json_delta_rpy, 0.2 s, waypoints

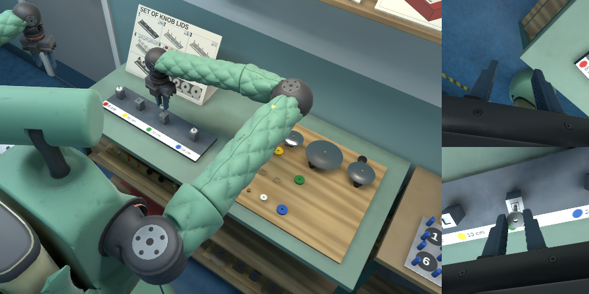R 599 209 114, 0 0 -100, 0 -100 0, 23. L 450 663 184, 0 0 -100, 48 -88 0, 48. Base. Camera -149 -531 1124, 54 34 -77, 57 -82 4

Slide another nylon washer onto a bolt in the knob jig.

{"right": {"position": {"x": 0.3, "y": 0.2, "z": -5.5}, "grip": 0.00}, "left": {"position": {"x": 0.0, "y": 0.2, "z": -0.1}}}
